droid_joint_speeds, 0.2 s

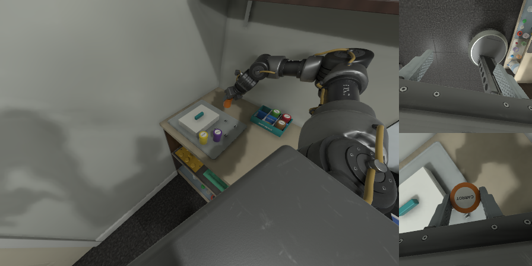R joints 106 73 -119 97 -47 -16 -59, 576 -572 154, 55 -12 -83, -21 -98 0, 49. L joints 164 -14 128 139 27 38 148, 305 391 368, 0 0 -100, 0 -100 0, 110. Torso joints 792. Base. Head -34 50. Camera 114 -44 634, 53 -36 -77, -56 -83 0

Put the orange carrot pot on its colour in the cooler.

[0.12, 0.48, -0.02, -0.13, -0.09, 0.03, -0.18, 0.59, 0.00, 0.00, 0.00, 0.01, 0.00, -0.01, 0.00, 0.00, 0.003, 0.000, 0.000, 0.00, 0.00, 0.00]
